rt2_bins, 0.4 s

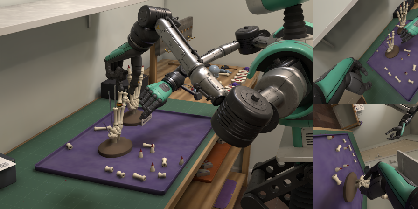R 530 -19 112, 55 34 -77, -13 94 32, 10, tips 15 29 124, 15 64 125, 6 43 74, -10 40 66, -21 39 60. L 460 300 304, 0 -1 -100, -94 33 0, 10, tips 15 -29 125, 15 -65 126, 6 -43 74, -10 -41 66, -22 -39 60. Base. Camera -6 1385 644, 31 -90 -31, -94 -34 3

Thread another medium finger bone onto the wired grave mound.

0 119 134 109 97 179 126 229 128 128 128 128 128 128 128 128 128 128 128 128 128 128 128 128 128 128 128 128 128 227 128 128 128 128 128 128 128 128 128 128 128 128 128 128 128 128 128 128
